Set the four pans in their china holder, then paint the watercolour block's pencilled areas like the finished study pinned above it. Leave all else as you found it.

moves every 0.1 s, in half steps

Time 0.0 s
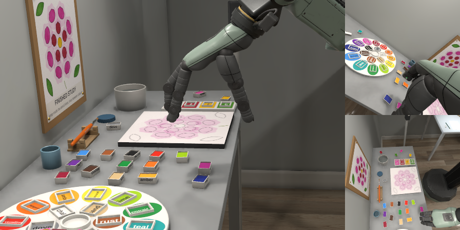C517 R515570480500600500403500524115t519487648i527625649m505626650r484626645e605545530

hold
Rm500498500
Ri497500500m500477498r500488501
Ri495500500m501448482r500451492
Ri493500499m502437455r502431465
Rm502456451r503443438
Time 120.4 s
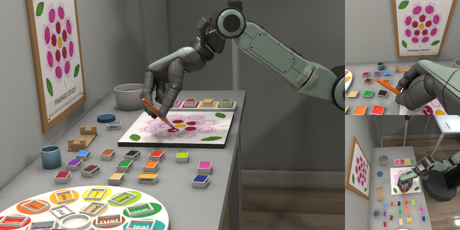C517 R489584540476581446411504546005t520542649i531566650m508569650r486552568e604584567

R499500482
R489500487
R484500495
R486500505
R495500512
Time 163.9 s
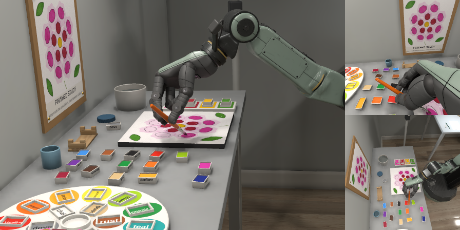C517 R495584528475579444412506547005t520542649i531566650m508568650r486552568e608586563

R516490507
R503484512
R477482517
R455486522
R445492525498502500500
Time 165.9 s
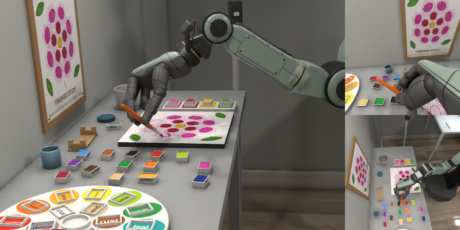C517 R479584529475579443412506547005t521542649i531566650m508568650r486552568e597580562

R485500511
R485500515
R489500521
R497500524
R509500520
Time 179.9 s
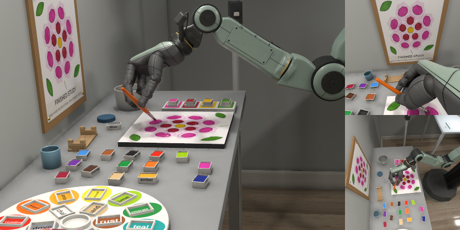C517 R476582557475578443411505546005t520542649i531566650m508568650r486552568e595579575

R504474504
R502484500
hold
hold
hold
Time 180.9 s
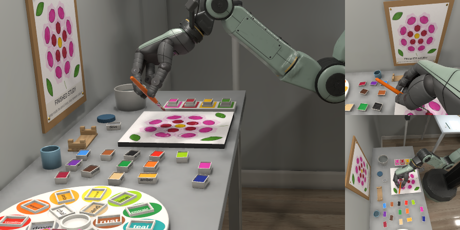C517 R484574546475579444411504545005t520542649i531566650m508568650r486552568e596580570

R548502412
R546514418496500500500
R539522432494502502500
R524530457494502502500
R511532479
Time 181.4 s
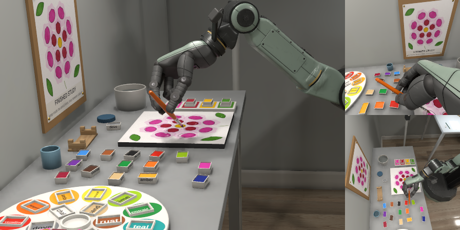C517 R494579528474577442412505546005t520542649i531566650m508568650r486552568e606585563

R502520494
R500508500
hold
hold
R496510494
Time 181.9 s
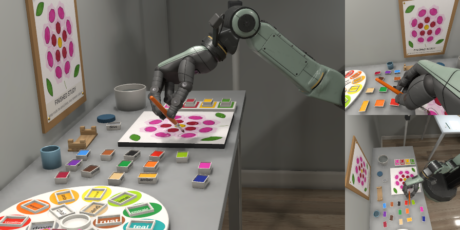C517 R494581527474577442411505546005t520542649i531566650m508568650r486552568e608586563

R490522491
R486518499
R485504513
R493500520
R505500522
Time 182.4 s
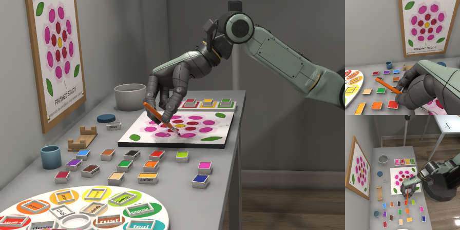C517 R491584529474577442411505546005t521542649i531566650m508568650r486552568e607586563

R515500517
R521500513
R518500507
R514500503
R508492504
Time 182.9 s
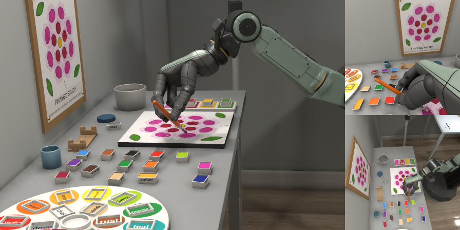C517 R495584532474577442411505546005t520542649i531566650m508568650r486552568e610587565

R504482506
R502476504
R502476500
hold
R500496500
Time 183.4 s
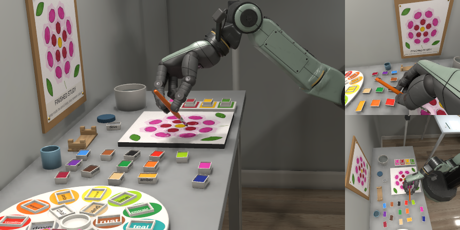C517 R496579532474577442411505546005t520542649i531566650m508568650r486552568e608586565

R500500500
hold
R500496502
R493482514
R484468533498500500500
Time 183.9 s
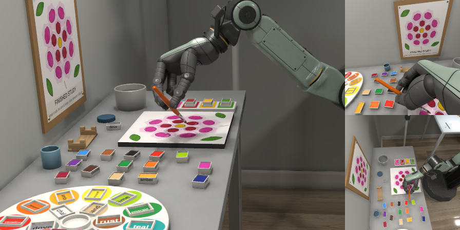C517 R495576534474577442411505546005t520542649i531566650m508568650r486552568e607586565

R473460563496500502500t502519493i497490496m500494497
R462462590494500504500
R455466606492500504500
R452472615492500504500
R452478617490500504500
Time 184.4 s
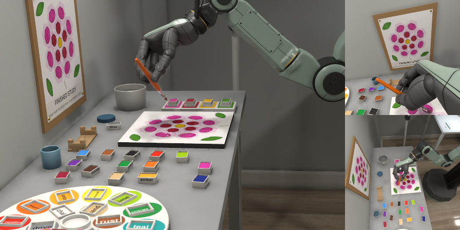C517 R483567561472572437411505545005t520543649i530567650m509569650r486552568e597580576

R454482618490500506500
R454484618490500506500
R452486619488500507500
R452488619488502505500
R454488616488502505500
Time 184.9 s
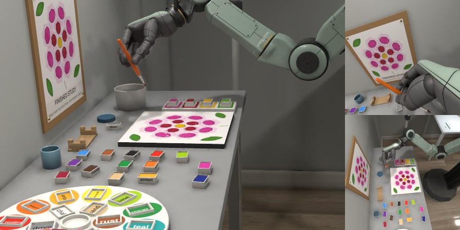C517 R470563593469563429410506544005t520543649i530567650m509569650r486552568e588570594

R454490612490502504500
R457496602492502504500
R466504578494502502500
R478512549
R489510521500502502500
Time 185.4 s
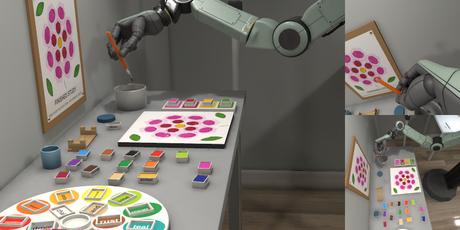C517 R461563615468558425410507544005t520543649i530567650m509569650r486552568e581557608

hold
R500502498
hold
hold
hold
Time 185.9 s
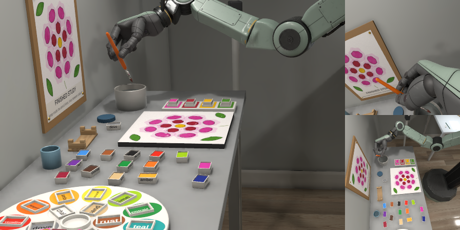C517 R460563615467558425411506544005t520543649i530567650m509569650r486552568e581558608

R502520504
R504540510
R507552516
R503550518
R486534509
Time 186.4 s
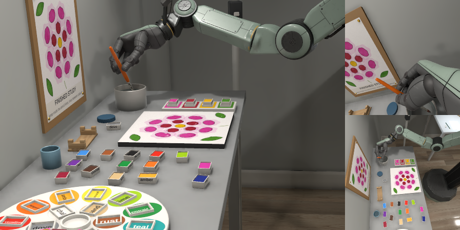C517 R461574618467558425411506544005t520543649i530567650m509569650r486552568e583559609

R468512496
R473500479
R492500466
R518498467500502500500t503518494m499493497
R537498478
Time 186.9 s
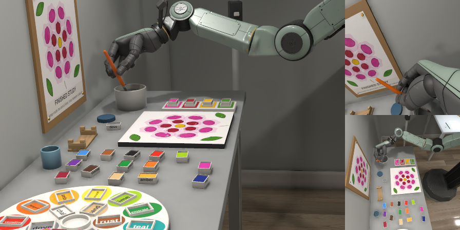C517 R459575612467558426411506545005t520543649i530567650m508569650r486552568e582560606

R540500500
R529500521
R506500532
R482500535
R465498520
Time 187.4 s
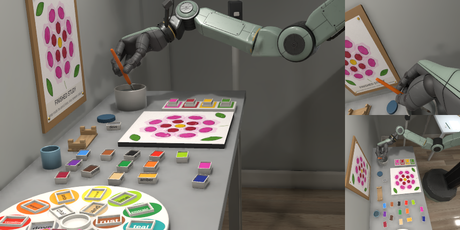C517 R461575618467557425411506545005t520543649i530567650m508569650r486552568e584561608

R460500500
R473500479
R492498466
R518500467
R537500478
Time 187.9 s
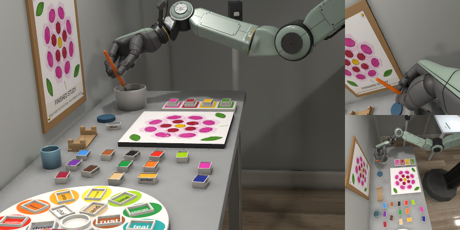C517 R460575612467558426411506545005t520543649i530567650m508569650r486552568e582560606

R540500500
R529496519
R499478520
R475460511
R476448503
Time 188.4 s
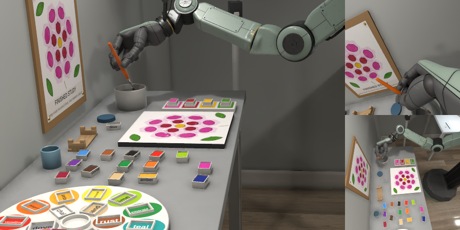C517 R461569615467557425411506545005t520543649i530567650m508569650r486552568e583560607

R492450500
R500468500
R502488502
R500500500
hold
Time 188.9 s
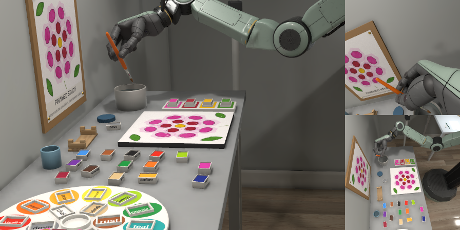C517 R460563615467558425411506545005t520543649i530567650m508569650r486552568e581558608

hold
hold
R497490482504500500500
R494486460510498499500
R491492430522498499500
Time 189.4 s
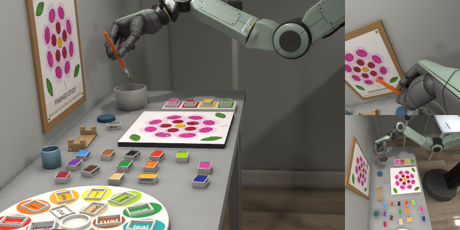C517 R460562609467562429410504544005t520543649i530567650m508569650r486552568e580558606

R487506407534496496500
R491522396542496496500
R497536396544496498500
R501546398544494498500
R501550404544494498500
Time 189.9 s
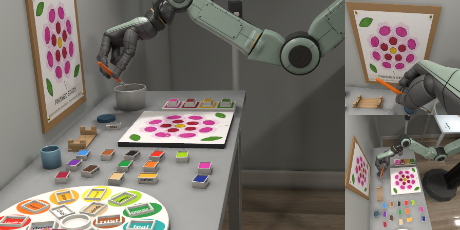C517 R459571583472586457409489539005t520543649i530567650m508569650r486552568e580565587

R497552404546494500500
R487552405546494502500
R467550410544494504500
R450544418542494504500
R443540435538494504500
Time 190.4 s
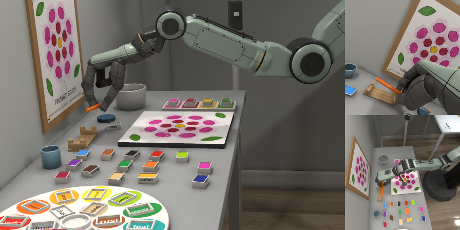C517 R450585560471596494407474526005t520543649i530567650m508569650r486552568e579566567

R443538451532496504500
R456538468520498503500
R475536481508500502500
R490526495502500502500
hold
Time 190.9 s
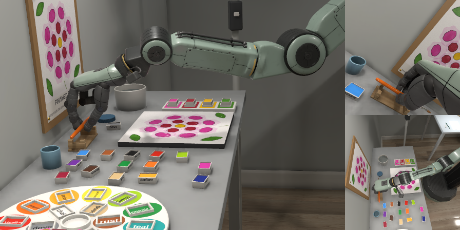C517 R442594554470595507407469521005t520543649i530567650m508569650r486552568e574559560

R500502504
hold
hold
hold
R500504500
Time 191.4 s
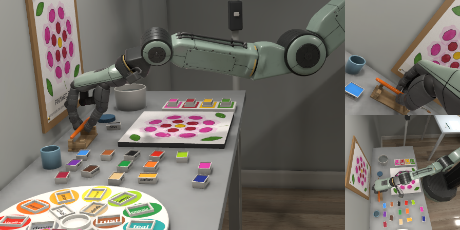C517 R442594554469595506407469521005t520543649i530567650m508569650r486552568e574559560

R500510500500498500500
R500514500
R500514500
R500512500
R500510500
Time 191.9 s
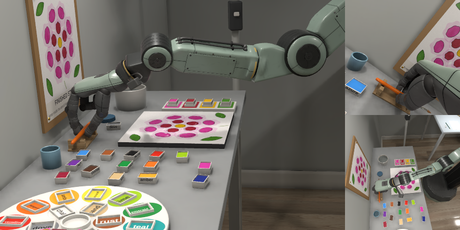C517 R442598554469595506407469520005t520543649i530567650m508569650r486552568e574559561

hold
R500502500
hold
hold
Rt503517494i499490496m499492496
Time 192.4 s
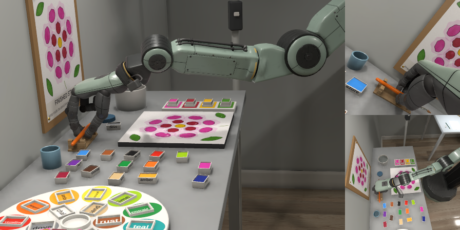C517 R442598554469595506407469520005t520543649i530567650m508569650r486552568e574560561

hold
Rt502513496i499493497m500494497
Rt501505499i499498499m500498499
Rt499500500i499501500m500501500
Rt499500500
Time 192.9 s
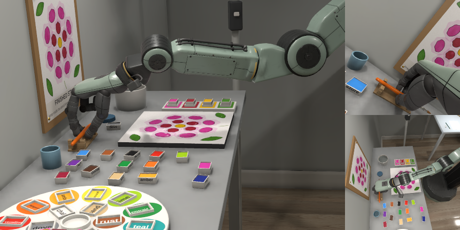C517 R442598554469595506407469520008t520541649i531568650m508570650r486552568e574560561

Rt500500499i499501500m500501500
Rt500499500m500501500
Rt500497500i500503500m500503500
Rt500494500i500508500m500506500r500499503
Rm500506500r500497507
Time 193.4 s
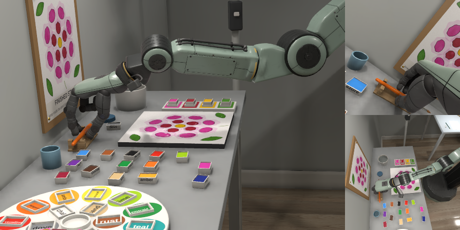C517 R442598554469595506407469520018t519537649i530574650m508575650r487551570e574560561

Rt500497500m500503500r500497508
Rt500499500r500499507
Rr500500505
R502498500t500499500i500501500m500501500
R502484500
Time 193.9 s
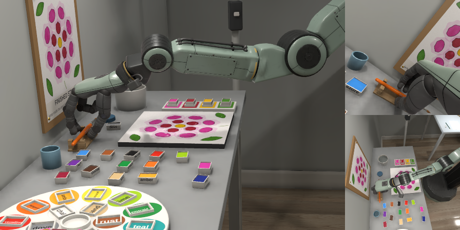C517 R443598554469595506407469520023t519535649i530577650m508577650r487549579e574560561

R500464500r500500501
R502442498t500496500i500504500m500504500
R506428494t500493500i500507500m500508500
R513422483t500490500i500510500m500510500
R517422475t500490500i500510500m500509500
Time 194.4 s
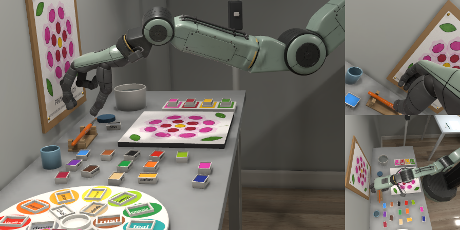C517 R444580552469595506407468520041t519526649i530586650m508587650r487549580e573559560

R517422473m500506500
R513424475
R509436478
R507454484
R504476492
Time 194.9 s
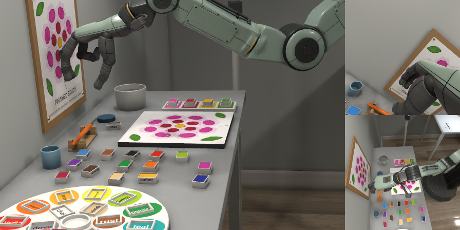C517 R447564546469595506407468520050t519522649i530591650m508591650r487549580e571555556

hold
hold
hold
hold
hold
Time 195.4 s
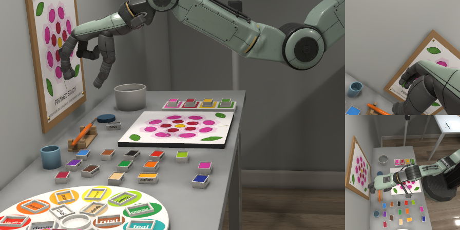C517 R447564546469595506407469520050t519522649i530591650m508591650r487549580e571555556

hold
hold
hold
hold
hold
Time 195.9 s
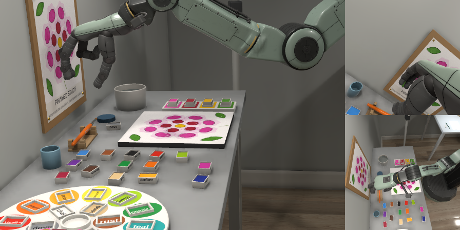C517 R447564546469595506407469520050t519522649i530591650m508591650r487549580e571555556

hold
hold
hold
hold
hold
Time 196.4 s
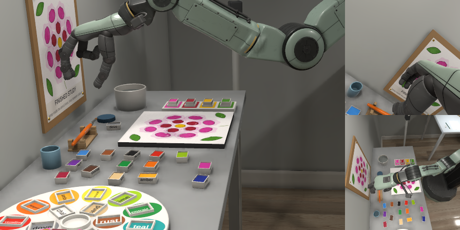C517 R447564546469595506407469520050t519522649i530591650m508591650r487549580e571555556

done
